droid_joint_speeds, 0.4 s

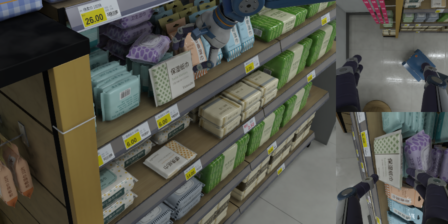R joints 162 30 81 -52 -52 50, 629 -504 1226, 44 -34 -83, 59 -59 56, 60, tips 0 -38 145, 12 39 147, -12 39 146. L joints 172 6 70 5 -85 41, 543 232 1379, 27 -18 -95, -72 -69 -8, 126, tips 0 75 145, 12 -74 147, -12 -74 147. Torso joints 741. Camera 740 364 1681, -6 -80 -59, -100 4 5

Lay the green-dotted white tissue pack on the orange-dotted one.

[-0.11, 0.03, 0.04, -0.09, 0.12, 0.11, 0.61, 0.000, 0.010, 0.000, 0.000, -0.013, 0.000, 0.000, -0.012, 0.000, 0.01, 0.00, 0.01, 0.00, 0.00, 0.00, 0.00, 0.000, 0.000, 0.000, 0.000, 0.000, 0.000, 0.000, 0.000, 0.000, 0.000]
